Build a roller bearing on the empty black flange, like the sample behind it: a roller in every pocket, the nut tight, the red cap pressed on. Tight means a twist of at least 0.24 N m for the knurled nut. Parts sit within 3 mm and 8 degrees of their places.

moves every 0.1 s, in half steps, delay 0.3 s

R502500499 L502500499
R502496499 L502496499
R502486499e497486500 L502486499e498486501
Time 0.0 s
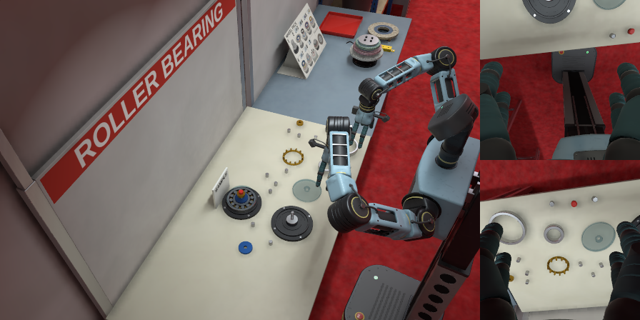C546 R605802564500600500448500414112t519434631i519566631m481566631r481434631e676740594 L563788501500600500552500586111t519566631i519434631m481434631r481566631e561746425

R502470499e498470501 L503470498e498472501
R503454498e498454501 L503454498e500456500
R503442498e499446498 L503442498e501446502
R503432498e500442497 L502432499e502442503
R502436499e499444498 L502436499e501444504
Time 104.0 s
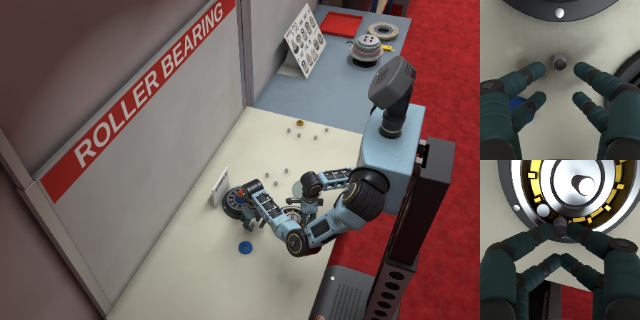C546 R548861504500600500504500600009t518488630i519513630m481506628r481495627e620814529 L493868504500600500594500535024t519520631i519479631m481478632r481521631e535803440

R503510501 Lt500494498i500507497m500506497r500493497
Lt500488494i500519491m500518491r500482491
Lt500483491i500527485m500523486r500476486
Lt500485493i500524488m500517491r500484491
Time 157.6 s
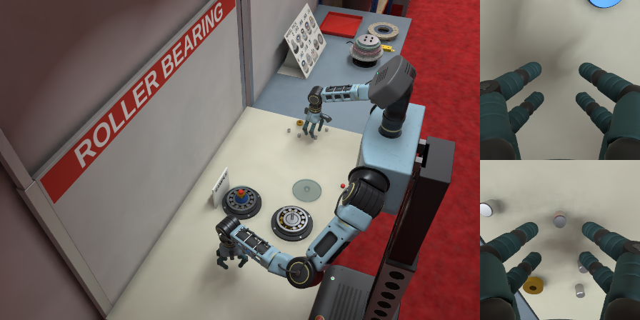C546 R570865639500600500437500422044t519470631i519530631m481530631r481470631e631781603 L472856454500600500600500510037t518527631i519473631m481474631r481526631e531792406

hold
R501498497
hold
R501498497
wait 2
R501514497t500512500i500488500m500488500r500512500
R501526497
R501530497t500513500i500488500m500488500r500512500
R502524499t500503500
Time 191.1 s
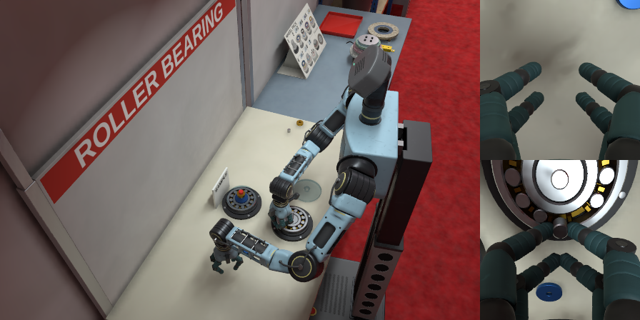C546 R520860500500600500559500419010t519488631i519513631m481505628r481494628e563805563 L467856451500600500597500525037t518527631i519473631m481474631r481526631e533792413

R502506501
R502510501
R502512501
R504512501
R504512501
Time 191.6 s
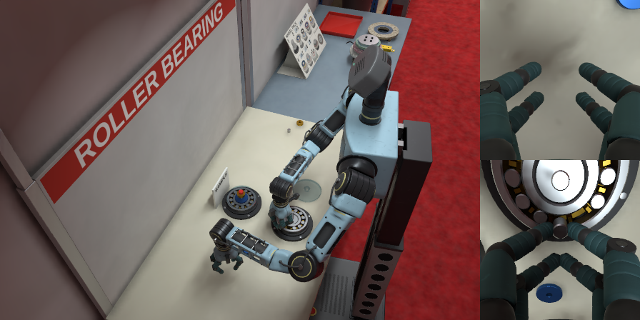C546 R520861500500600500559500419010t519488631i519513631m481505628r481494628e563805563 L467856451500600500597500525037t518527631i519473631m481474631r481526631e533792413

hold
R502504501
hold
hold
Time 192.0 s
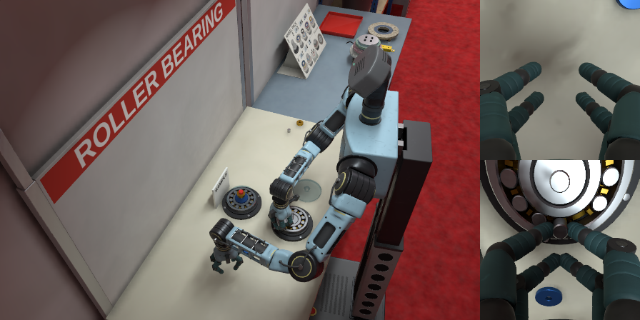C546 R520863500500600500559500419010t519488630i519513631m481505628r481494628e564805563 L467856451500600500597500525037t518527631i519473631m481474631r481526631e533792413

hold
Lt500502501i500498501m500498501r500502501
Lt500512503i500488503m500488503r500512503
Lt500524503i500475503m500474503r500526503
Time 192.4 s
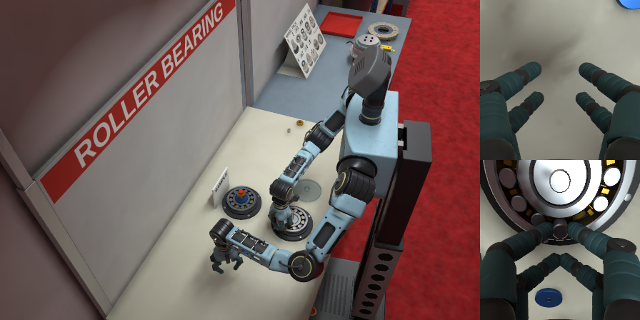C546 R520864500500600500559500419010t519488631i519513631m481505628r481494628e564805563 L467856451500600500597500525037t518527631i519473631m481474631r481526631e533792413

Lt500533500i500466500m500466500r500534500
Lt500527497i500470497m500470497r500530497
Lt500517497r500519497
Lm500491498
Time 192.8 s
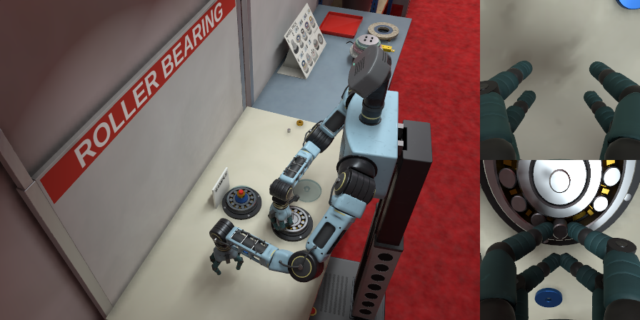C546 R520864500500600500559500419010t519488631i519513631m481505628r481494628e564805563 L467856451500600500597500525069t518543634i519458634m481458634r481542634e533792413

Rm500488493r500512493
Rm500489493r500511493
Rt500507498i500487495m500495497r500505497 L509502510t500488500i500512500m500512500r500488500
R502498501t499500500i500501500m500502500r500498500 L518508528i500512500
Rt500498500i500502500m500505501r500496501 L530518552t500489500i500511500m500511500r500489500
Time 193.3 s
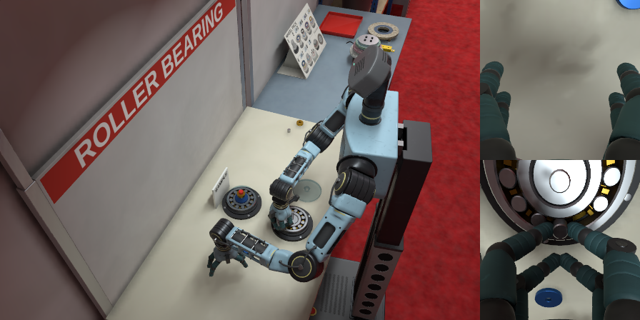C546 R520864500500600500559500419010t519488631i519513631m481505628r481494628e564805563 L467856451500600500597500525111t518566631i519434631m481434631r481566631e533792413

R502496501t500496500i500504500m500506501r500494501 L543526576t500490499i500510499m500510499r500490499
R502492501t500490499i500509499m500513501r500487501 L551532592t500489499i500511500m500511500r500490500
R502484501t500484500i500516499m500519502r500480502 L556536601t500489494i500511495m500511496r500489496
R502474501t500487500i500512500m500517502 L555536597t500486486i500512488m500511489r500489489
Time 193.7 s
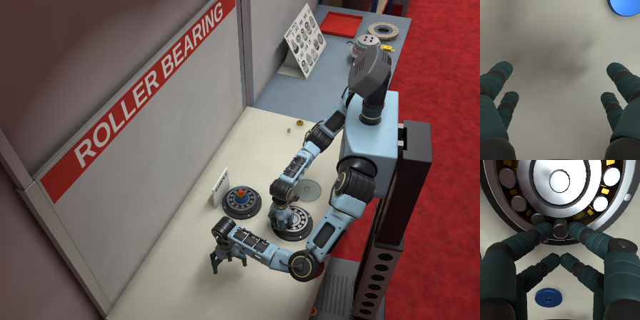C546 R520864500500600500559500419014t518486631i519516632m481508628r481492628e564805563 L469857455500600500597500525093t518554631i519445632m481445632r481555632e533793414

R502460501m500512502r500488502 L550532586t500494491i500510488m500512486r500487486
R503444503t500498500 L541526570t500495492i500505491m500505491r500495491
R502430508502504499500i500501500 L531518554t500498496i500505494m500505493r500495493
R506428530502506499500 L522512538t500496498i500506499m500505500r500495500
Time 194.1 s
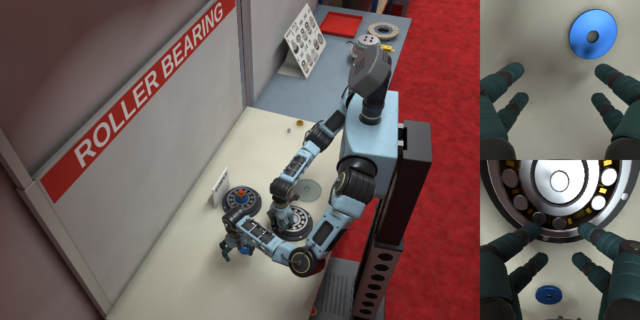C546 R520861500500600500559500419040t519472631i519528631m481524630r481476630e564805563 L478863470500600499597500525065t518540626i519458627m481458628r481543628e535799421

R509436564502506499500e510504547 Lt500500499i500501499m500501499r500499499
R514456598500508500500 L506502509t500500499i500501499m500501499r500499499
R515482618500508500500 Lt500500499
R517502628502508499500
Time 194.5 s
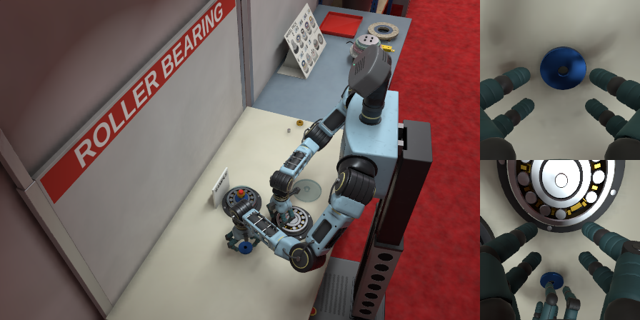C546 R520851501500600500558500418044t519470631i519530631m481530631r481470631e562804565 L483867480500600500597500525052t518534617i519466618m481466618r481534618e536802426

R518514632501506498500 Lr500500499
R517516634501506498500
R517516632502508499500
R517516632502508499500
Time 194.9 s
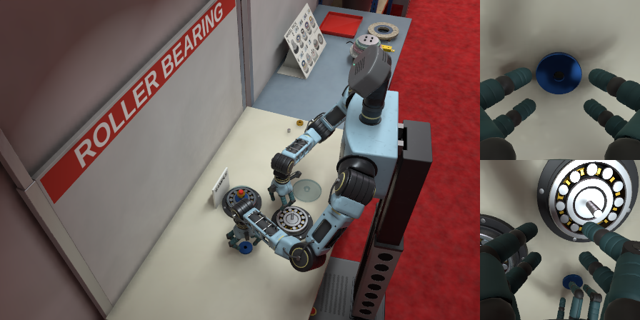C546 R522846516499600499554500416044t519470631i519530631m481530631r481470631e568805579 L484868481500600500597500525050t518534617i519467617m481467617r481533617e536802427

R517514632502508499500
R518514630500506500500
R518514630500506500500
R518516630502506499500
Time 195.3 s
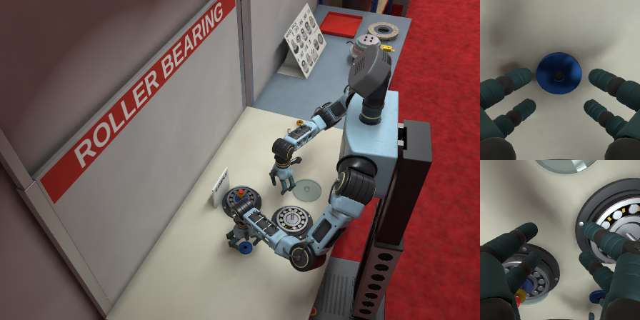C546 R524849541500600500550500414044t519470631i519530631m481530631r481470631e578802596 L484868481500600500597500525050t518533617i519467617m481467617r481533617e536802427

R516516630502508499500
R516514630502508499500
R516514630502508499500
R516514630502508499500
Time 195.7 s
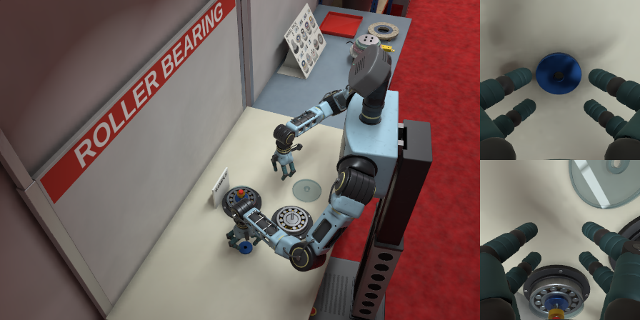C546 R527851563500600499547499412044t519470631i519530631m481530631r481470631e588795609 L484868482500600500597500525050t518533617i519467617m481467617r481533617e536802427

R515514628
R516514630501506502500
R515514628501508502500
R518514630501508502500
